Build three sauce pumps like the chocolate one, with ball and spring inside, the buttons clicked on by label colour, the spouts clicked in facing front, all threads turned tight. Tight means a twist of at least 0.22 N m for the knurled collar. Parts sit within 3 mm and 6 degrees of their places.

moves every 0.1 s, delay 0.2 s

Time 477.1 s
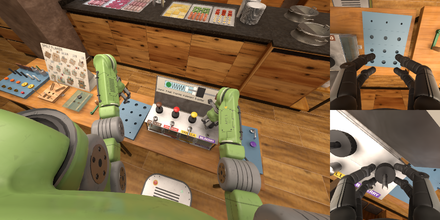C556 R568670337500600500593500537040t518472646i518528647m482528646r482472647e556609261 L433652372500600500405500532044t518530646i518470647m482470647r482530647e448608298

hold
Rt500505500i500495500m500495500r500506500
Rt500510500m500490500r500510500
Rt500505500i500495500m500496500r500505500
Rt500505500i500495500m500501500r500500499
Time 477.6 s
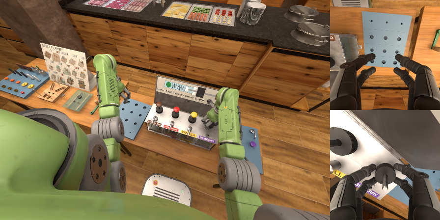C556 R568670337500600500593500538033t518476646i518525647m482525646r482475647e556609261 L433652372500600500405500532044t518530646i518470647m482470647r482530647e448608298

Rt500504499i500493498m500493498r500507498
Rt500510496i500484494m500483494r500517494
R501499499t500512495i500481493m500480493r500520493
Ri500483494m500481494r500519494
R501498499500510500500
R501498499501526500500
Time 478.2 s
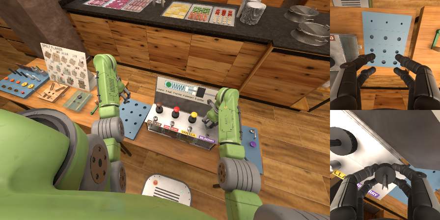C556 R568670337500600500593500538027t519479646i518522646m482523646r482477646e556609261 L433652372500600500405500532044t518530646i518470647m482470647r482530647e448608298

R500499499501541500500m500483494
R500499499500550500500
R500498499500554500500t499512495i500481493m500480493r500520493
R500498498500555500500t499514495i500479492m500478492r500523492
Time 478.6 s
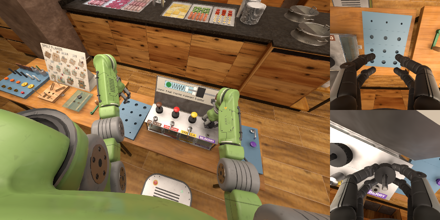C556 R569670337500600500600500493027t519480646i518522646m482523646r482478646e556612261 L433652372500600500405500532044t518530646i518470647m482470647r482530647e448608298

R500499498501555500500t499516494i500477491m500476490r500525490
R500498498501555500500
R500498498500555500500
R500498499500555500500m500476491
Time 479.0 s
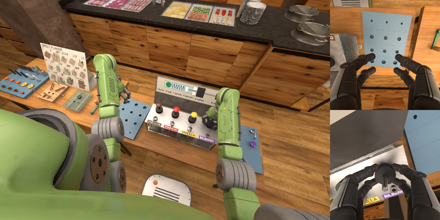C556 R568670337500600500562500421026t519480646i518522646m482522646r482478646e555616261 L433652371500600500405500532044t518530646i518470647m482470647r482530647e448608297

R500498499500555500500
R499498499500556500500
R499498499500555500500
R499498499500555500500
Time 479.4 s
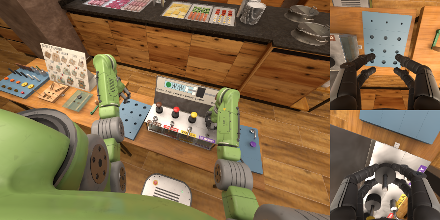C556 R569670337500600500483500402026t519480646i518522646m482522646r482478646e556620262 L433652371500600500405500532044t518530646i518470647m482470647r482530647e448608298

R499498499500555500500
R499498499500555500500
R499498499500555500500
R499498499500555500500
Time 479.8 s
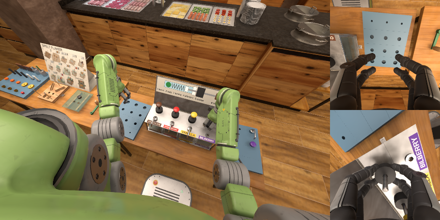C556 R568670337500600500415500447026t519480646i518522646m482522646r482478646e556624262 L433652371500600500405500532044t518530646i518470647m482470647r482530647e447608298

R500498500500555500500
R500498500500555500500
R500498500500556500500
R500498500500555500500
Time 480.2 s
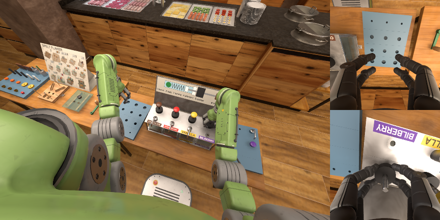C556 R568670337500600500404500528026t519480646i518522646m482522646r482478646e556627263 L433652372500600500405500532044t518530646i518470647m482470647r482530647e448608298

R500498500500555500500
R500498500500555500500
R500498500500555500500
R500498500500555500500
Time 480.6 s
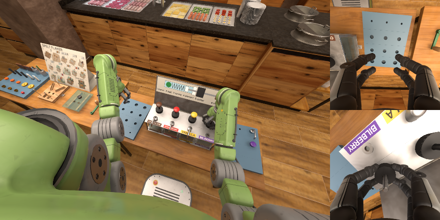C556 R568670337500600500457500590026t519480646i518522646m482522646r482478646e556630264 L433652372500600500405500532044t518530646i518470647m482470647r482530647e448608298

R500498499500555500500
R501498499501555500500
R501498499501554500500
R501498499500550500500
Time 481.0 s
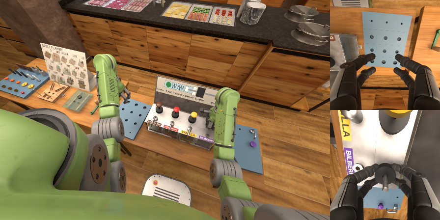C556 R568670337500600500538500592026t519480646i518522646m482522646r482478646e556633265 L433652372500600500405500532044t518530646i518470647m482470647r482530647e448608298

R501498499500540500500
R501498499500525500500
R500498499500512500500
Rt500510496i500485495m500483494r500517494
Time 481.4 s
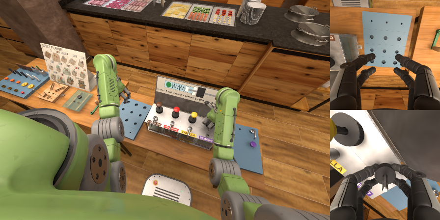C556 R568670337500600500587500549026t519480646i518522646m482522646r482478646e556635266 L433652371500600500405500532044t518530646i518470647m482470647r482530647e448608298

hold
hold
Rt499511496
hold
R500497499
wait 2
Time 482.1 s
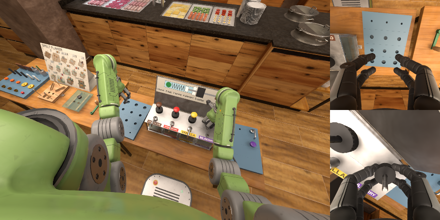C556 R568670337500600499590500544026t519480646i518522646m482522646r482478646e556635266 L433652371500600500405500532044t518530646i518470647m482470647r482530647e448608297

Rt500505499i500492498m500491498r500509498
Rt501500500i500499500m500499500r500501500
Rt500499500i500501500m500501500r500499500
Rt500499500i500501500m500501500r500499500
Rt499498499i500502499m500502499r500499499
R500498499501497500500t500498499i500502499m500502499r500498499
R500499499500484500500t500497499i500503499m500503499r500497499
